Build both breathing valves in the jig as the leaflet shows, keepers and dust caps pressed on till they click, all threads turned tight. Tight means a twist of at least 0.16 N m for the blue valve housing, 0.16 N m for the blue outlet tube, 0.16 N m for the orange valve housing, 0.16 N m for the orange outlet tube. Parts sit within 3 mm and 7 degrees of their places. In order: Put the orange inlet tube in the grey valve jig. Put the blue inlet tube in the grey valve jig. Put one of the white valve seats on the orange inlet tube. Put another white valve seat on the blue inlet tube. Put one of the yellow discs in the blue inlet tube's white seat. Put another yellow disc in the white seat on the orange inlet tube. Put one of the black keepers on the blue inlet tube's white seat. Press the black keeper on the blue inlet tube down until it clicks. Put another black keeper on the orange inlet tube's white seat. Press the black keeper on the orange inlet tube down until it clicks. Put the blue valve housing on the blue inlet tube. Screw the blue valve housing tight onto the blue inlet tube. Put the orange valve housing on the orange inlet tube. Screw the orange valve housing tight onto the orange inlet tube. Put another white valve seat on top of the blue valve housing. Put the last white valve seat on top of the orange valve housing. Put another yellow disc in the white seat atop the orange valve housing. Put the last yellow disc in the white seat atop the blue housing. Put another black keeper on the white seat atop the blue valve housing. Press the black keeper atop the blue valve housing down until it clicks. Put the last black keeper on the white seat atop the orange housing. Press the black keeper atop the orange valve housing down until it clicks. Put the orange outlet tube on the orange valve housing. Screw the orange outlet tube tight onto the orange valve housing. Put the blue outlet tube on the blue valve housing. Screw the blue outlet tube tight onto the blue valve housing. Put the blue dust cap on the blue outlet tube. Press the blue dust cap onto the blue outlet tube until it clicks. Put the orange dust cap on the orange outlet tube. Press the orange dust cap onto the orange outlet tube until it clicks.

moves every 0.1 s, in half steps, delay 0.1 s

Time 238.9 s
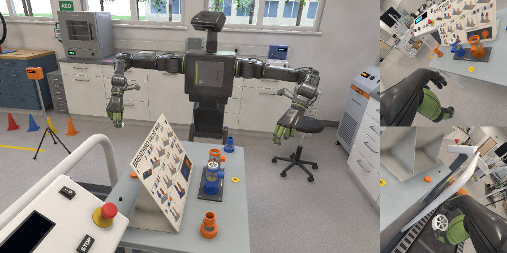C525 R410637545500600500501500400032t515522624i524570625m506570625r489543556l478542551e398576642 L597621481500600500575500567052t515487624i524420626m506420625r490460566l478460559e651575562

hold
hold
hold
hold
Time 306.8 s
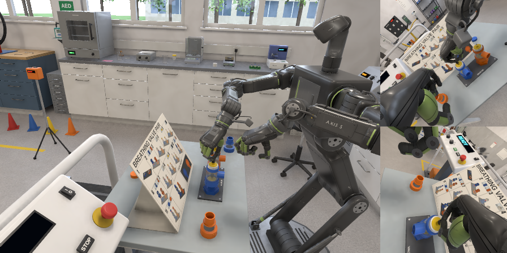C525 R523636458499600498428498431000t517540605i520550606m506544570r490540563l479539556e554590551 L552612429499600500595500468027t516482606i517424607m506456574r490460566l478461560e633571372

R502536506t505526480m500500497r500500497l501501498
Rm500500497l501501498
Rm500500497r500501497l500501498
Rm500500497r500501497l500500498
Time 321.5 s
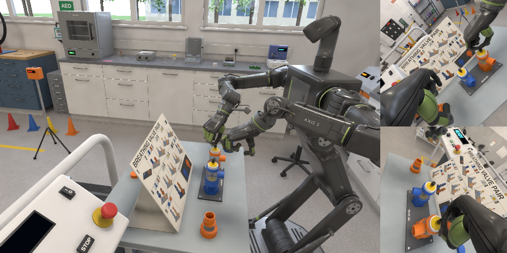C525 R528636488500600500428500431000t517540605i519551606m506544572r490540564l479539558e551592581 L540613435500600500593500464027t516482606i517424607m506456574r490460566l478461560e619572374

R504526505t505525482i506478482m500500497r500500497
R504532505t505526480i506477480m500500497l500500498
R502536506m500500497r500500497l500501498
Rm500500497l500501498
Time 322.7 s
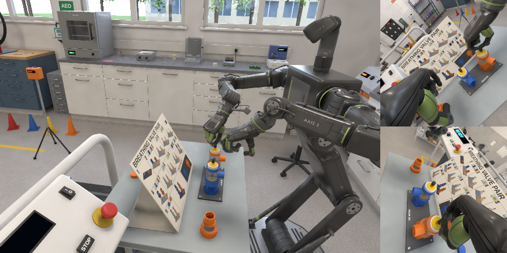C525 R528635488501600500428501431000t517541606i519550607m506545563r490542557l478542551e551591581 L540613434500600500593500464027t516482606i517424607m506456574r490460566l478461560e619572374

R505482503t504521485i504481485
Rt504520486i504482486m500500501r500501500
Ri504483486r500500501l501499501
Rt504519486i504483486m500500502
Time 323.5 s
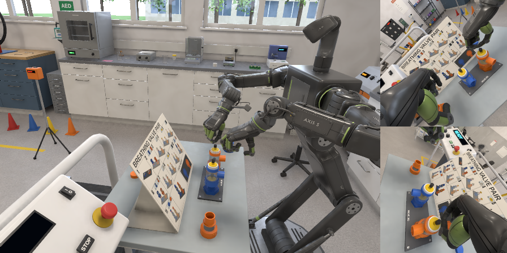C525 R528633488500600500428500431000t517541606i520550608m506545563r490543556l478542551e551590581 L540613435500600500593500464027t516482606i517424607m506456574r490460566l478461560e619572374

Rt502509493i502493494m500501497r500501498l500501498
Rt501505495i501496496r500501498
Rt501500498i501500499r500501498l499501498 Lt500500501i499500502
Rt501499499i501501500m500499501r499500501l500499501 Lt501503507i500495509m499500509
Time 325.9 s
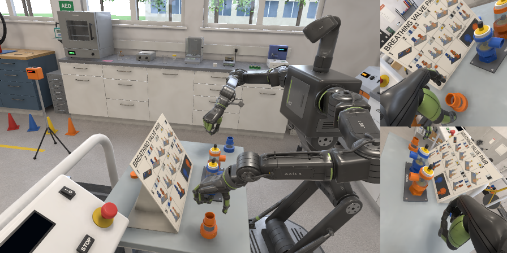C525 R532645531500600500428500431000t517540605i519551607m506544567r490541559l479540554e576591620 L516646405500600500584500446074t515498624i524409626m506409625r490460566l478461560e608581377

R510518525t504519486i505484486m500500497r500501497l500501498 L484522480498504501500
R506506511t503513491i504488491m500500497l500501498
Rt502508494i503492494m500500497r500501498l500501498
Rt501503497i502497497r500501498
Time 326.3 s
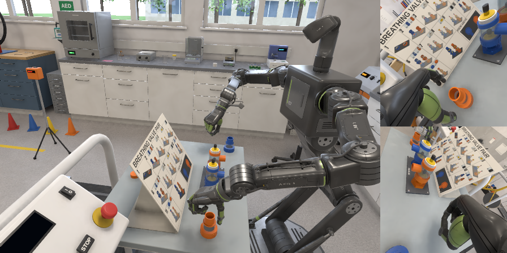C525 R533648535500600500428500431000t517541604i519551606m507544563r490543556l478542551e578591622 L514650402500600500583500444074t515498624i524409626m506409625r490460566l478461560e605583378

Rt500499500i501501500m500501497r500501498l500501498
Rt500497501i501503501m500501499l500500499
Rm500500503r500499502l501499502
Rm500499505r500499504l501498503
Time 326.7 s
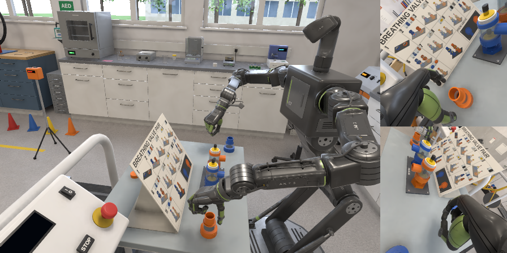C525 R533648535500600500428500431000t517539604i521553607m507545561r490543555l478542550e578591622 L514650402500600500583500444074t515498624i524409626m506409625r490460566l478461560e605583378

Rt502511493i502490493m500499505r500499504l501498504
Rt504522485i504481485
Rt500499502i500502502m500499509r500498508l500498507
Ri500503503
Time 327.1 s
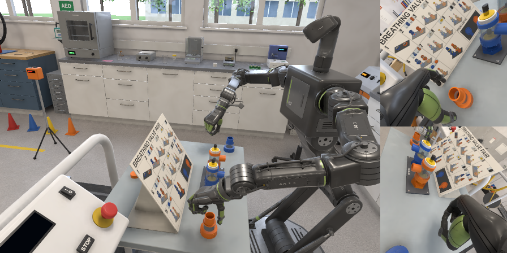C525 R533648535500600500428500431000t517540604i520552606m507543570r490541563l478539557e578591622 L514650402500600500583500444074t515498624i524409626m506409625r490460566l478461560e605583378

Ri500503503 L503500503
Rt500497500i500503500m500500501r499500500l501501500 L509516514e496498501
Rt502510493i502491493m500500497r500500498l501501498 L515534521
Rt504520484i505481484r500500497l501500497 L512540518
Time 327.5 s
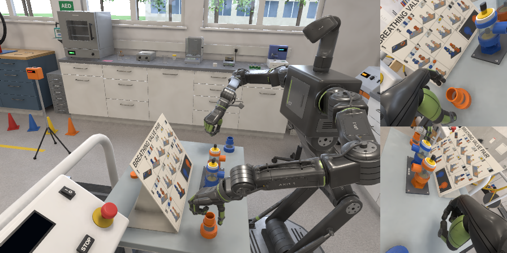C525 R533648535500600500428500431000t518540604i519553606m507543573r490540565l479539558e578591622 L515654404500600500583500444074t515498624i524409626m506409625r490460566l478461560e605583378

Rt505524481i506479482m500500497r500500497l501500497 L509540514t500495500i500504500m500505500
Rt503519486i504484488m500500497r500500497 L506540508
Rt502515490i503488492m500500497r500500497l501500498 L503538503500500500500t500495500i500504500m500505500
Rt502510493i503491495m500500497r500500497l500500498 L501534502t500498500i500501500m500501500
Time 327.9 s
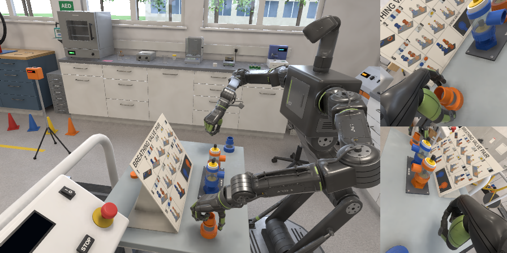C525 R533648535500600500428500431000t518541604i519552605m507543569r490540561l479539555e578591622 L516663406500600500583500444065t515493624i524413626m506414625r490460566l478461560e604586379

Rt501506496i502495497m500500497l500500498 L503526500t500491500i500504500m500504500r500500498l501500499
Rt500501499i501499500m500500497r500501497l500500498 L503514500t500496500i500502500m500502500r500500499l501500500
Rt500496501i500504502m500500497l500501498 L501502502t500489499i500506500m500507499r500500498l500500498
Rm500500497r500501498l500501498 Lt500503500i500499500m500499500r500500501l500500501
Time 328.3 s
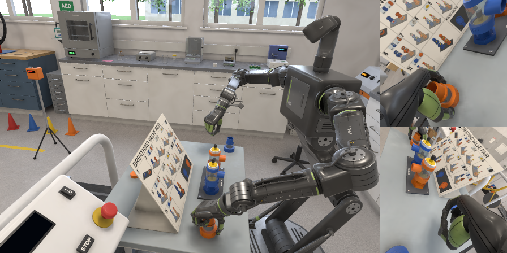C525 R533648535500600500428500431000t518540604i521553606m507543565r490541558l479540553e578591622 L516667405500600500583500444055t515487624i524416626m506417625r490460565l479461559e603588380

Rm500501499r499502499l500501500 Lt500496500i500505500m500505500
Rt501510494i501490494m500501502r499501501l500500501 Li500502500m500502500r500500501l500500501
Rt503521485i504481485l500500501 Lt501487499i500506500m500506499r500500498l500500498
Rt504524482i505478482m500500501r500501500l500501500 Lt501480497i499508499m500508498r500500497
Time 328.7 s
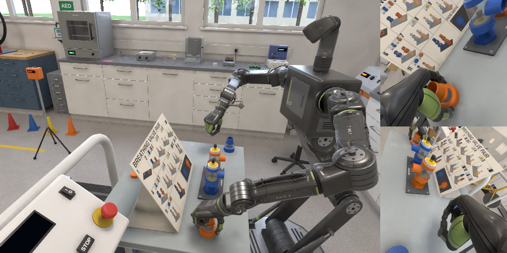C525 R533648535500600500428500431000t518541603i520552605m507544566r490542558l478540553e578591622 L516667406500600500583500444052t515485624i524418626m506419625r490460565l478461559e603588380

Rt503520487i504483487m500500497r500501497l500501498 Lt501480497i499510499m500509498r500500497l501500497
Rt502515490i503487492 Lt501480496i499512499m500511498r500500497
Rt502511493i503491494r500501498l500501498 Lr500500497l501499498
Rt501506495i502494496m500501497r500501498l500501498 Lr500500497l501499498
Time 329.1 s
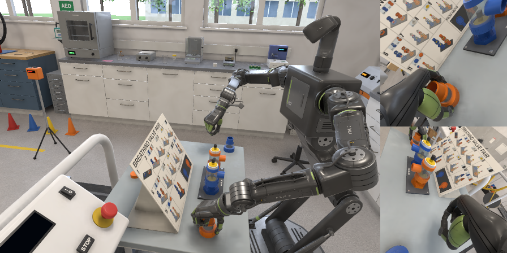C525 R533648535500600500428500431000t518541604i519552605m507544563r490543556l478542551e578591622 L516667406500600500583500444050t515484624i524419626m506420625r490460562l479460556e603588380

Rt501502498i501499499r500501498l500501498 Lr500500497l500500498
Rt500497501i500503502m500501497r500501498 L501492502l500500498
Rm500500501r500500501l501500501 L501470502r500499497l500500498
Ri498503502m500499504r500499503l501499503 L501442502
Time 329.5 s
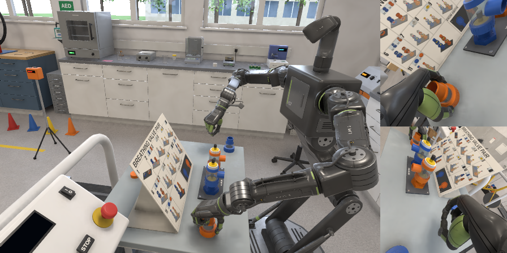C525 R533648535500600500428500431000t518539605i520554607m507545560r490544554l478543549e578591622 L516665406500600500583500444050t515484624i524419626m506420625r490460559l479460553e604587379

Rt500505497i500495497m500499506r500498505l501498504 L503414503l500499498
Rt502516489i503485489m500499505l501498503 L503396503e517460489
Rt504524481i505478481m500500502r500500501l501499501 L503390503r499499499e514462491
Rt504521485i505481485m500501498r500501498l500501498 L502392509e511468494
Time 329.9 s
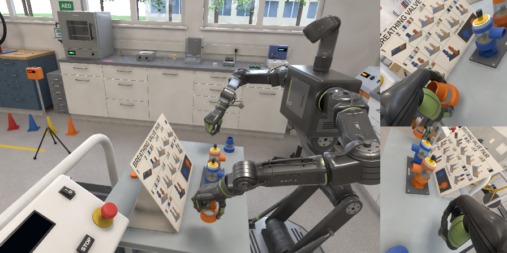C525 R533648535500600500428500431000t518542603i519552605m507544566r490542559l479540553e578591622 L516644406499600500583500444050t515485624i524419626m506420625r490459557l478459552e608580377

Rt503516489i504485489m500500497l500501498 L502396522e505470496
Rt502512492i503489492m500500497r500501498l500501498 L506404542r500498499l500499499
Rt502508494i503492494m500500497r500501498l500501498 L510420566
Rt501503497i502497497r499501498 L511442586
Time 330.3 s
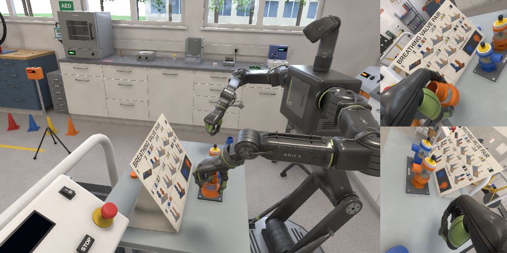C525 R533648535500600500428500431000t517542604i519552606m507545562r490543556l478542550e578591622 L517624414500600500583500444050t515485624i524419626m506420625r490457556l478458551e608574377

Rt501498500i501501500m500501497r499501498l500501498 L511468599
Rt500496501i500504501m500501499l500501500 L512486606
Ri499503502m500500503r500499502l501499502 L515494609e458490519
Rt500503498i500497498m500499506r500498504l501498504 L513498608e457486520
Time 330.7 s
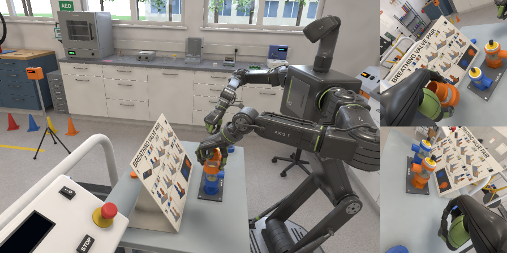C525 R533648535500600500428500431000t518539604i520555607m507545561r490544555l478543550e578591622 L520620437500600499583500444050t515484624i524419626m506420625r490457556l478458551e601572379

Rt502515490i503485490l501498504 L515498607
Rt504524482i505478481m500500502l501499502 L515498607
Rt504520485i505482485m500501498r500501498l500501498 L515498607
Rt503516489i504485489m500500497l500501498 L515500607
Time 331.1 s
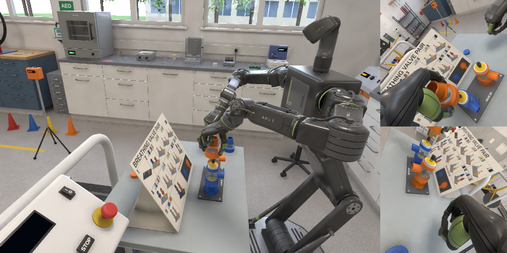C525 R533648535500600500428500431000t517542603i519552605m507545565r490542558l478541553e578592622 L522620460500600500583500444050t515484624i524419626m506420625r490457556l478458551e589570386

Rt502512492i503489492m500500497l500501498 L515500607
Rt502508495i502492495m500500497r500501498l500501498 L513502601e438492553
Rt501503498i502497498r500501498 L511514576
Rt501498501i501501501m500501497r500501498l500501498 L509522549
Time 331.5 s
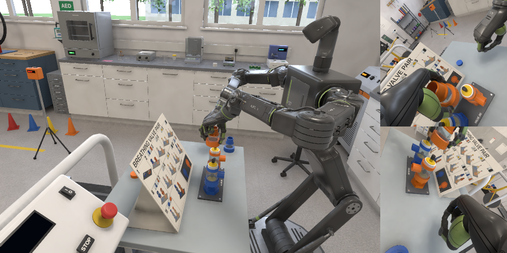C525 R533648535500600500428500431000t517542603i520552605m507545561r490544555l478542550e578591622 L525621481500600500583500444050t515484624i524419626m506420625r490457556l478458551e576569397

Rt500496502i500504502m500501499l500501500 L508518522
Rm499500503r500499502l501499502
Rt500504498i500496498m499499506r500498504l501498504
Rt502516490i503485489m500498506r500498504l501498504
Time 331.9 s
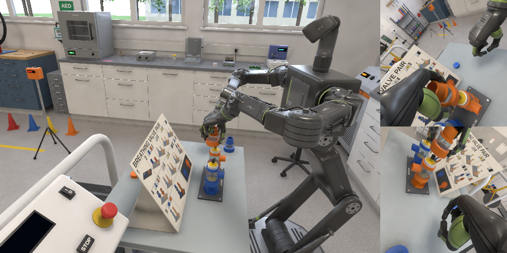C525 R533648535500600500428500431000t518539604i520554607m506545563r490543556l478542551e578591622 L525624484500600500583500444050t515484624i524419626m506420625r490457556l478458551e575571399

Rt504524481i505477481m500499502l501499502
Rt504520485i505481485m500501498r500501498l500501498
Rt503516488i504485488m500500497l500501498 L502498499
Rt502512492i503489492m500500497l500501498 L502498496
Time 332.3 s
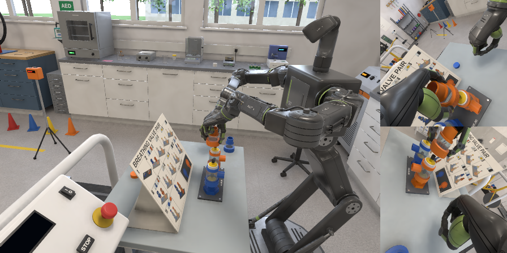C525 R533648535500600500428500431000t517542603i519552606m506545564r490543557l478542551e578591622 L525624484500600500583500444050t515484624i524419626m506420625r490457556l478458551e575571399

Rt502508495i502493495m500501497r500501498l500501498
Rt501503497i501497497m500501497r500501498
Rt501498500i501501500r500501498l500501498
Rt500496502i500504502l500500499
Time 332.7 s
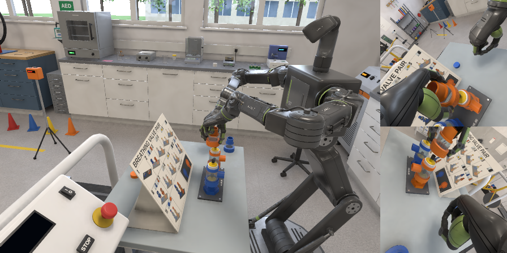C525 R533648535500600500428500431000t517541603i520552605m506545560r490544554l478543549e578591622 L525624484500600500583500444050t515484624i524419626m506420625r490457556l478458551e575571399

Rt500496502m500499503r500499502l501499502 L507504505
Rt501503498i501497498m500499506r500498504l501498504 L516510513
Rt502515489i503485489r500498504l501498504 L520514515502500499500
Rt504524481i505478481m500500502r500500502l501499502 L514516511
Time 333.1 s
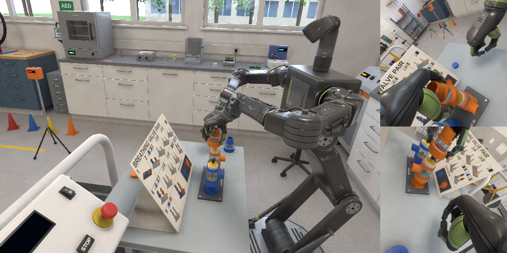C525 R533648535500600500428500431000t518541603i520552605m506544565r490542558l478541552e578591622 L527626486500600500583500444050t515484624i524419626m506420625r490457556l478458551e574572400

Rt504520485i504482485m500501498r499501498l500501499 L509522505502500499500
Rt503516489i504485489m500500497l500501498 L506528501
Rt502512493i503489493m500500497 L502524499
Rt502508495i502492495m500501497r500501498l500501498 L502516499
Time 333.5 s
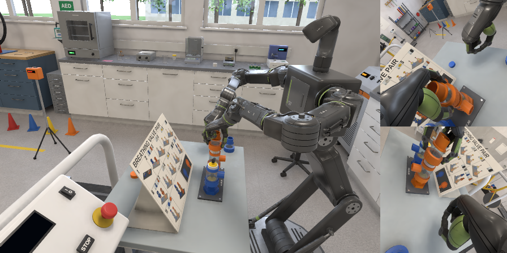C525 R533648535500600500428500431000t517542603i519552605m506545563r489543556l478541551e578591622 L528632487501600501583499444050t515484624i524419626m506420625r490457556l478458551e574576400

Rt501503498i502497498m500501497r500501498 L502510499
Rt501498501i501501501r500501498l500501498 L504510499
Rt500496502i500504502m500501500r500501499l500501500 L504512499
Rm500499503r500499502l501499502 L502512499
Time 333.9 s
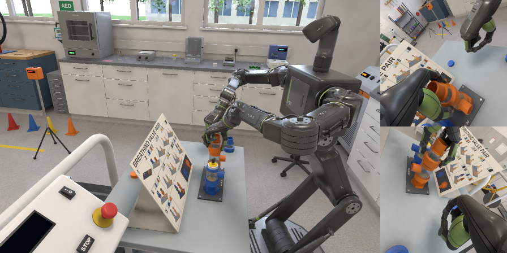C525 R533648535500600500428500431000t518540604i520553606m506546560r490544554l477543549e578591622 L528635487501600501583500444050t515484624i524419626m506420625r490457556l478458551e574577400

Rt500504498i500496498m500498506r500498504l501498504 L502508499
Rt502516490i503485490r500498504
Rt504524481i505478481m500500502r500500502 L503500500
Rt504520485i505481485m500501498r500501498l500501499
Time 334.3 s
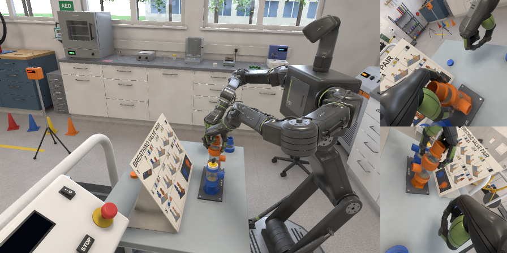C525 R533648535500600500428500431000t517542603i519552605m507544565r490542558l478541553e578591622 L528636487501600501583500444050t515485624i524419626m506420625r490457556l478458551e574578400

Rt503516489i504485489m500500497l500501498
Rt503512492i504489492m500500497 L502500499499518498500e500482497
Rt502508495i502493495m500501497r500501498l500501498 L502500499499548498500
Rt501503497i501497497m500501497r500501498l500501498 L500500497499566498500t500480496
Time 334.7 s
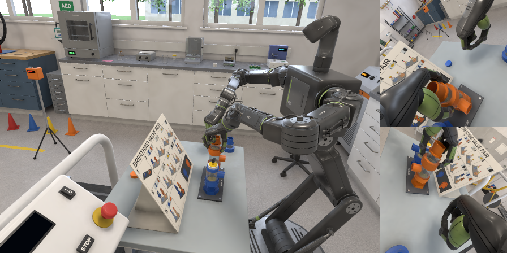C525 R533648535500600500428500431000t517542604i519552606m507545562r490543556l478542551e578592622 L528636487502600500573499431050t516485624i524419626m506420625r490457556l478458551e574575400

Rt501498500i501501500r500501498 L500500497502570499500
Rt500496502i500504502m500501500 L499500498502570499500
Rt500496502m500500503r500499502l501499502 L499500498500570500500e490534513
Rt500501499i500499499m500499506r500498504l501498504 L499500498500580500500e483558527
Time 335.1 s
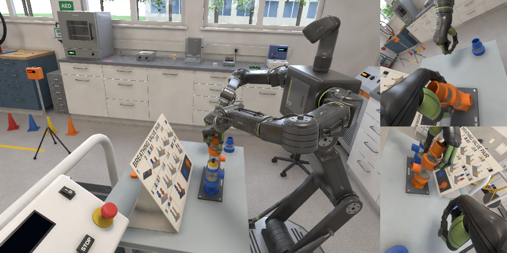C525 R533648535500600500428500431000t517538605i520555607m507546561r490543554l478542549e578591622 L528636487502600500529499404050t515484624i524419626m506420625r490457556l478458551e573578401

Rt502514491i503487491r500498505l501498504 L499500498500592500500
Rt504523483i505479482r500499502 L499500498500598500500
Rt504521484i505481484m500500499r500501499l500501499 L499500498500600500500
Rt503517488i504484488m500500497r500501497 L499500498498602501500
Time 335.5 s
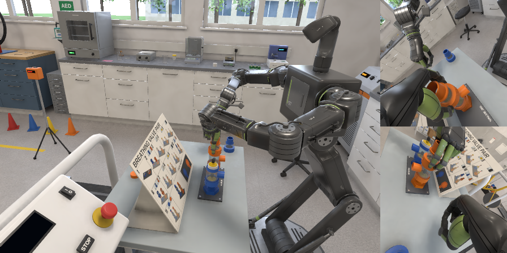C525 R533648535500600500428500431000t518542603i519552605m507544565r490542558l478541553e578591622 L527636487501600500459500409050t515484624i524419626m506420625r490457556l478458551e566586413

Rt503513491i504488491l500501498 L497500500498598501500t500483498i499509499m501508499
Rt502509494i503491494m500500497r500501498l500501498 L499498498497568500500t500493500i499504500m500503500
Rt501504497i502495497m500501497r500501498l500501498 Lt500501500i500499500m500499500
Rt500499500i501500500r499501498l500501498 Lt500503500i500497500m500497500
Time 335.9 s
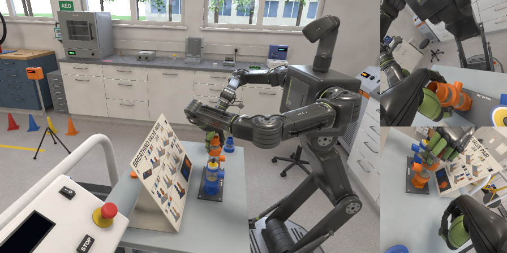C525 R533648535500600500428500431000t518542603i519552605m507545561r490543555l478542550e578591622 L527636487501600499421500439052t516485625i524418626m506419625r490457556l478458551e560586426

Rt500495502i500504502r499501498 Lt500504500i500495500m500496500
Rm500500502r500500501l501499501 Lt500507500i500494500m500494500r500502503l500502503
Rt500499500i499500500m500499505r500499504l501498503 Li500496500r500501503l500501503
Rt502513492i503488492m500499506r500498505l501498504 Li500500499m500498500r500502507l501502506
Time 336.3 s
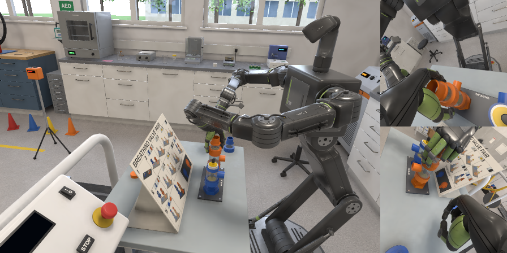C525 R533648535500600500428500431000t518538604i519554606m507545564r490543557l478541551e578591622 L527636487501600498421499438065t516492624i524412626m506413625r490458559l478459553e560586426

Rt504523484i505479484m500499503r500499503 Lt499501500i500502500r500501504l501501503
Rt504522484i505480484m500500499r500500499l500501500 Lm500501500
Rt503517488i504484488m500500497l500501498 L502498499501498502500r500500502l500500502
Rt502513491i503488491r500501498 L502498499501464502500e512494467
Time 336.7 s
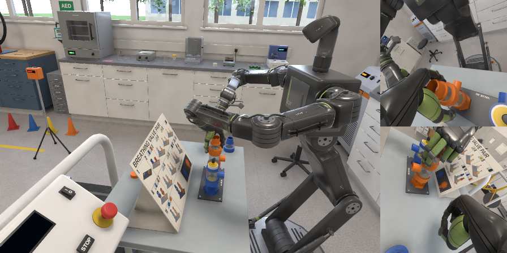C525 R533648535500600500428500431000t518542603i519551605m507544564r490542557l478542552e578591622 L527636487500600498422499438065t515493625i524413626m506413625r490459562l478460556e560586426

Rt502509494i503492494m500500497r500501498l500501498 L503500497500420503500r500500502
Rt501504497i502496497r500501498l500501498 L505498496500396503500r500500502l500500502
Rt500500499i501500500m500501497r500501498 L506498498501392502500
Rt499496502i500504502r500501498l500501499 L504498499503400503500l501500501e541486433
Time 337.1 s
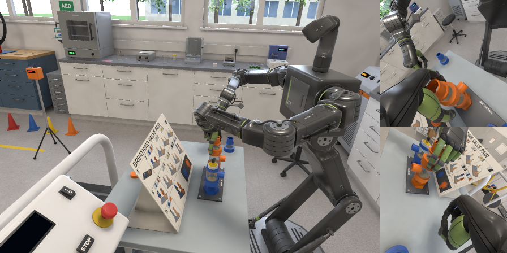C525 R533648535500600500428500431000t518541603i521552605m507544561r490543555l477543550e578591622 L527636487500600498479498402065t515493625i524413626m506413625r490459565l478460559e568586409

Rt499496502m500501502r500500501l501499501 L506498501503410503500r500501501l501501501
Rt500498501i500502501m500499505r500498503l501498503 L504498502501416502500
Rt502511493i502489493m500499506r500498505l501498504 L504498502501422502500
Rt504522484i505480484r500499503 L503498500501424502500
